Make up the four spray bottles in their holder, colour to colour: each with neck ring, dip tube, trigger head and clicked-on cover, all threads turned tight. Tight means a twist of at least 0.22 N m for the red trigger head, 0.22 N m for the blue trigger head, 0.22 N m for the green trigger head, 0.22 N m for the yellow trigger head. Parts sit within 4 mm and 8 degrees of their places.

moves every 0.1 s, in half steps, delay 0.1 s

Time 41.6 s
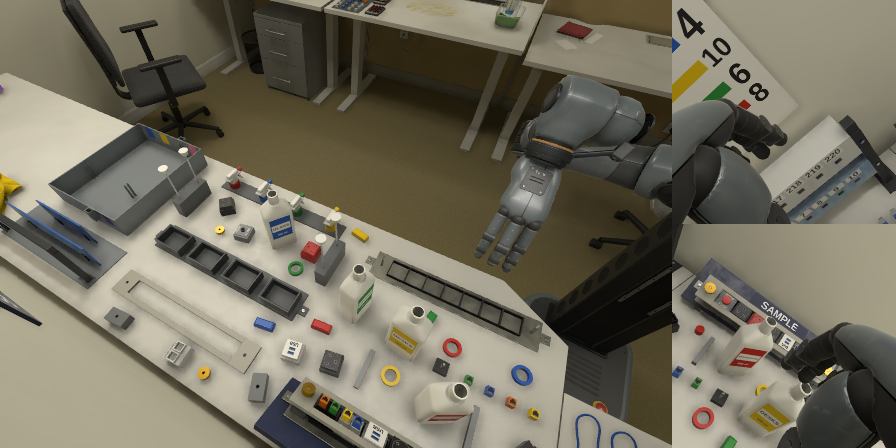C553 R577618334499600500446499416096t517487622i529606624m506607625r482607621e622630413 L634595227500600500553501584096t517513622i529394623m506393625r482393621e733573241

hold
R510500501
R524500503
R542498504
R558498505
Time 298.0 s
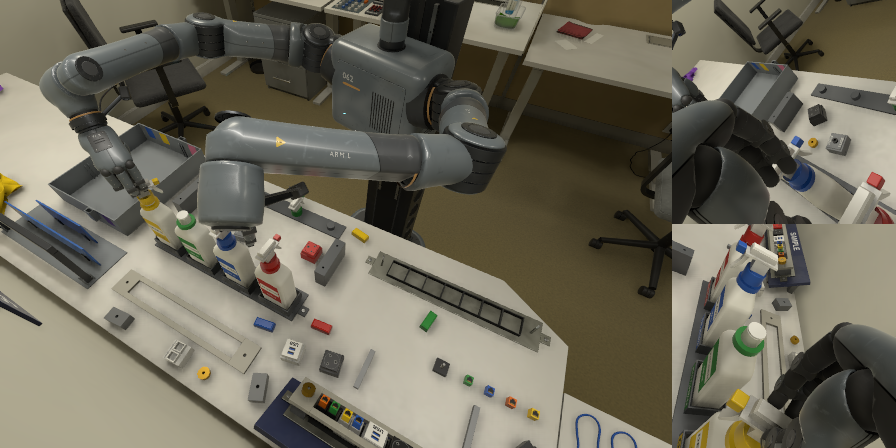C553 R387636383500600500557500418014t516531624i525561625m506561625r487540567e416595475 L459621338500600500557500418036t517479624i526427625m506427624r487460566e551586348

R498500502500562500500t501508497i500498498m500497498r500500498
R498502502500582502500t502510497i500497498m500495498r500500497
R498502502500590502500i500496500m500494499
R500500500498590500500r500500498
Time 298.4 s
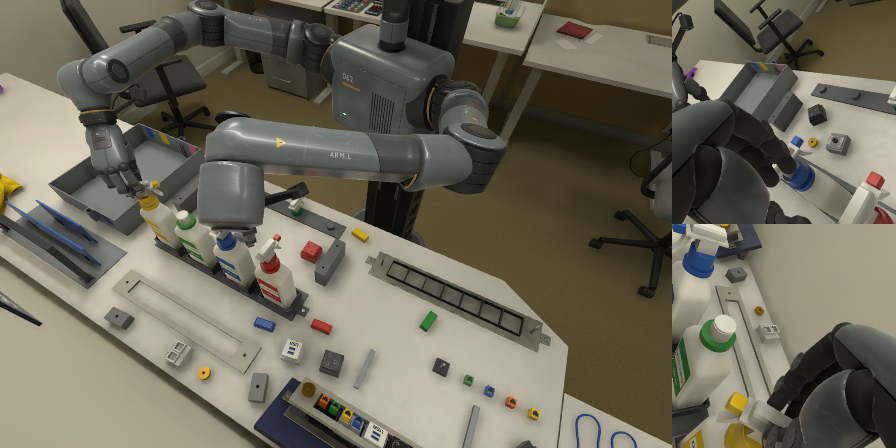C553 R387636383500600501518501402012t516532623i525559624m506561625r487540565e416591487 L459621338500600500557500418036t517479624i526427625m506427624r487460566e551586348

R500502500498590500500e510470527
R500502500500590502500
R498502500500592502500
R498502500500596502500
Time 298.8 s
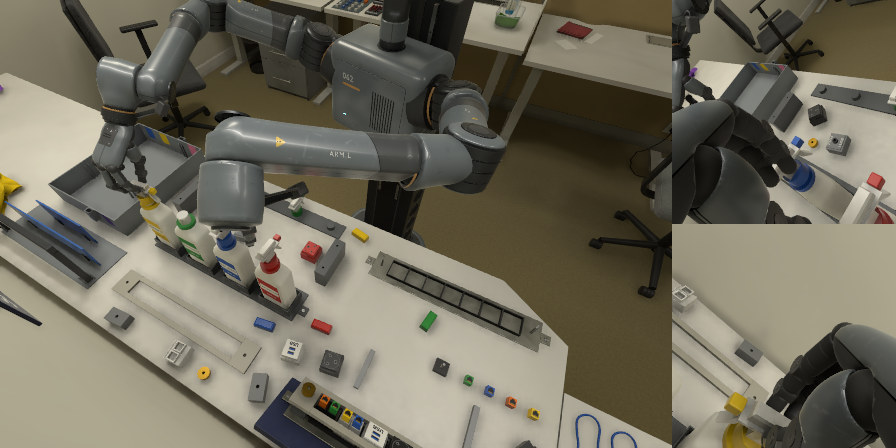C553 R387636383500600500453500412011t516532624i524558625m506560625r487540563e418585493 L459621338500600500557500418036t517479624i526427625m506427624r487460566e551586348

R498500500500602500500t501511497i500496498m500494497r500501499e505486450
R500500500500604500500t502512497r500501498
R500500500502606502500t502514496i500496498
R500498500502606502500e517492405
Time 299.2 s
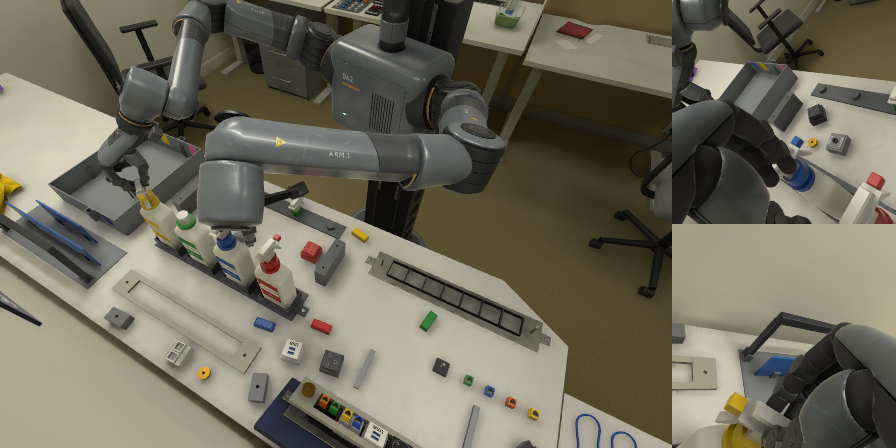C553 R387636383501600499406501466010t516532624i524558625m506559625r487541562e419583484 L459621338500600500557500418036t517479624i526427625m506427624r487460566e550586348

R502498500502606502500t502515496i500494498m500493497r500500499
R502496502502606500500
R504498502502606500500t502516495i499493498m500491497r500501498e540506396
R504498500502594500500t502517494i499492497m500491496e552492403
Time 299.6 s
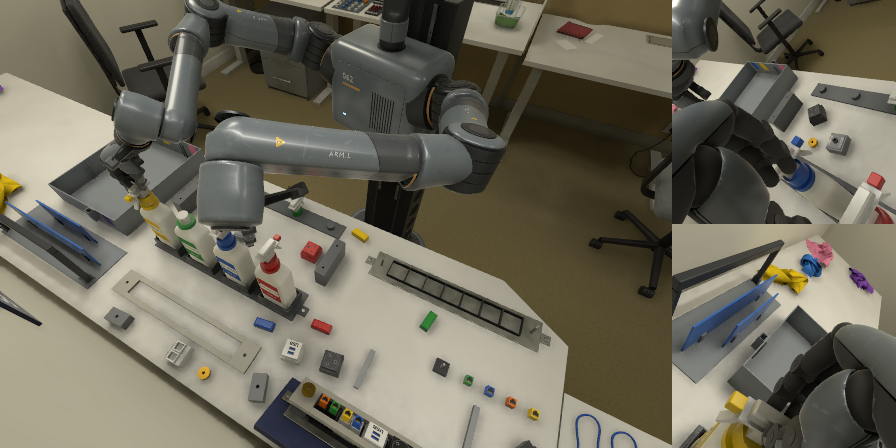C553 R386636383500600499410501543010t517533624i525558625m506560625r487541561e423583464 L459621338500600500557500418036t517479624i526427625m506427624r487460566e551586348

R506496500500574500500t502518494i499491497m500490496r500501498e553486419
R504494500500546500500t502519493
R502494500500520502500t502520493i499491497m500490495r500500499
Rt502521493i499490497m500489495r500500499
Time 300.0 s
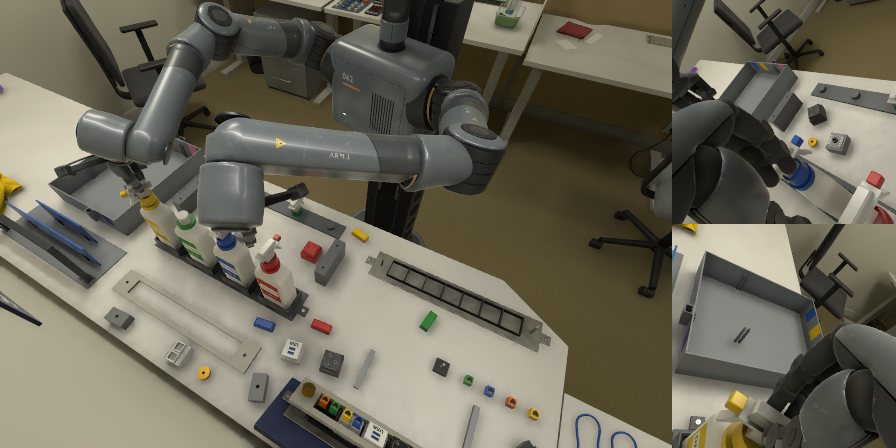C553 R387636383500600500446500584009t517533624i524558625m506559625r487542558e433582447 L459621338500600500557500418036t517479624i526427625m506427624r487460566e551586348

hold
hold
Rt502520493r500500499
Rt501510497i500495498m500495498e504492498
